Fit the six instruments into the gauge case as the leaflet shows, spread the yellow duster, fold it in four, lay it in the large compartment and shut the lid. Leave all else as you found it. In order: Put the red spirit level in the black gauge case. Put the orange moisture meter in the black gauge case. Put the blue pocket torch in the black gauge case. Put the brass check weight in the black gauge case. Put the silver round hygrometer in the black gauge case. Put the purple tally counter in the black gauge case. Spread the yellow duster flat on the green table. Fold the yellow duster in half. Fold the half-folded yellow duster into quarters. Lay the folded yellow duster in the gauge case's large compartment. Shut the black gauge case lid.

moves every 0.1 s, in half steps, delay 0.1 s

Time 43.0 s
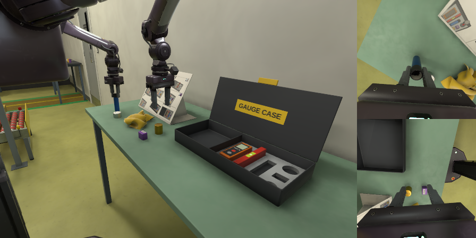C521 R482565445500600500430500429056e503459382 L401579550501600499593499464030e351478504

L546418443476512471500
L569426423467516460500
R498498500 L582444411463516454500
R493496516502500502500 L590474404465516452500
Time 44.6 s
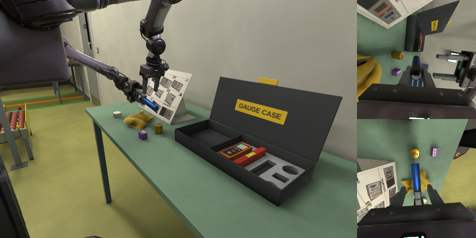C521 R465558482482597518430500429056e493465399 L457571490569526432519404481030e349506500

hold
R496520500
R492542505
R490554507
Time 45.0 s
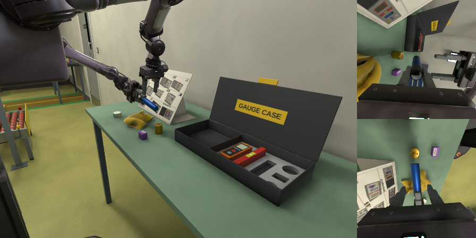C521 R464563483482597518430500429056e493468401 L457571490569526432519404481030e349506500

R490552507
R490544505e487528519
R494530502e489520515
R496516498e491510511
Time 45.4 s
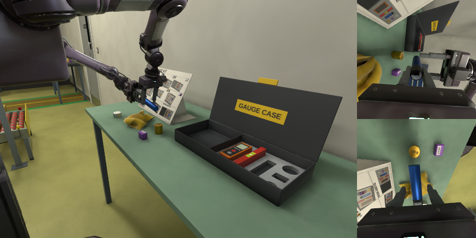C521 R463573485482597518430500429056e491474404 L457571490569526432519404481030e349506500

hold
hold
R502496496502500500460
R502498496500500500460
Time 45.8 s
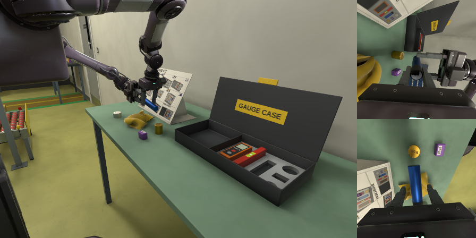C521 R462573485482597518430500429056e491474404 L457571490569526432519404481030e349506500

R500498498500500500460
R498498498500500500460
R498498496500500500462
hold
